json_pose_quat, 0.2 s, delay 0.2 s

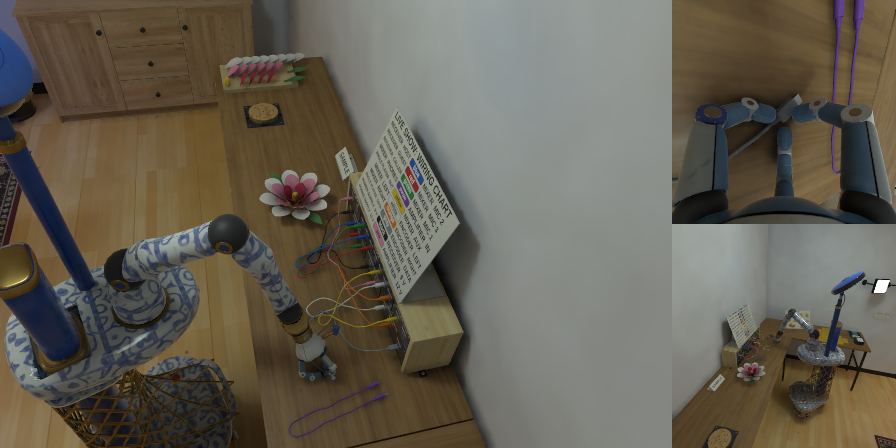R 460 -382 8, 21 -52 -83, -66 -70 27, 22, tips 0 -19 132, 16 9 133, -16 10 132. Base. Camera 66 -951 1430, 38 56 -74, 86 -51 5
{"arm": {"position": [0.460, -0.382, 0.008], "rotation": [0.219, 0.902, -0.317, 0.195], "gripper": 0.022, "thumb": [0.000, -0.019, 0.132], "index": [0.016, 0.009, 0.133], "middle": [-0.016, 0.010, 0.132]}, "base": [0.000, 0.000, 0.000]}

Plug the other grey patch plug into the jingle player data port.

{"arm": {"position": [0.460, -0.384, 0.002], "rotation": [0.221, 0.902, -0.317, 0.194], "gripper": 0.010, "thumb": [0.000, -0.013, 0.132], "index": [0.010, 0.006, 0.133], "middle": [-0.011, 0.006, 0.132]}}
